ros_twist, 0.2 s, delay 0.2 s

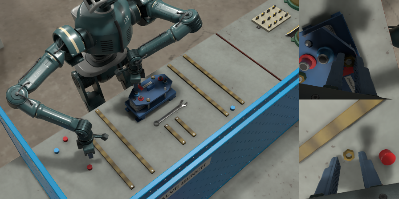R 369 -375 847, 0 0 -100, 92 -40 0, 31. L 262 -9 952, 0 0 -100, -81 59 0, 17. Base. Camera 1197 -698 2364, -47 39 -80, 64 77 0

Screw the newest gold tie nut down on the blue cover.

right_twist: {linear: {x: 0.000, y: 0.000, z: 0.000}, angular: {x: 0.00, y: 0.00, z: 0.00}}
right_gripper: {position: 0.031}
left_twist: {linear: {x: -0.003, y: 0.002, z: -0.001}, angular: {x: 0.01, y: -0.01, z: -2.01}}
left_gripper: {position: 0.000}
cmd_vel: {linear: {x: 0.000, y: 0.000}, angular: {z: 0.00}}
